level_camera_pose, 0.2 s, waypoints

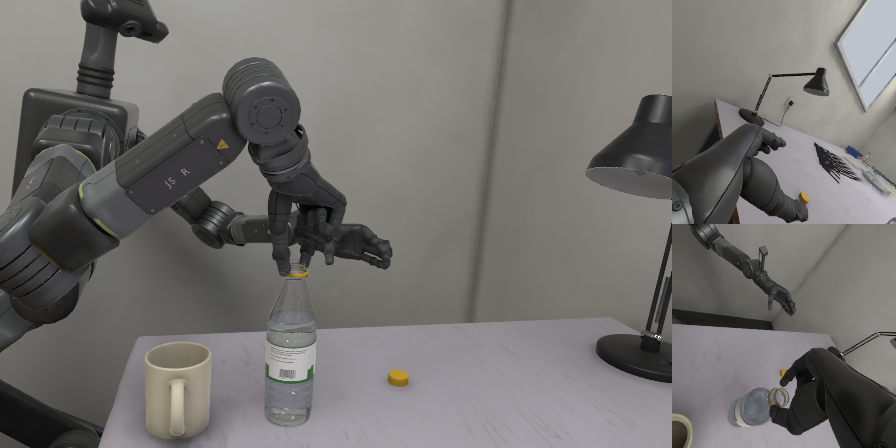R -38 194 682, 0 100 0, 50 0 87, 18, tips 15 23 124, 15 67 126, 7 45 63, -10 43 56, -22 42 51. L 57 265 998, 16 21 -97, -97 21 -12, 88, tips 15 5 124, 21 -96 127, 4 -99 126, -12 -99 122, -28 -99 105. Camera 407, 1 21 98, 100 -6 0
R490548421500600500550500587018t500500500i500500500m500500500r500500500l500500500 L514566500516521403403521488088t500500500i500500500m500500500r500500500l500500500

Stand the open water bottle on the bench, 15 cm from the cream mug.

R485533416500600500550500587030t500493500i500509500m499499509r500498508l501498508 L514566500516521404403520488088i500495498r500501500l501499500
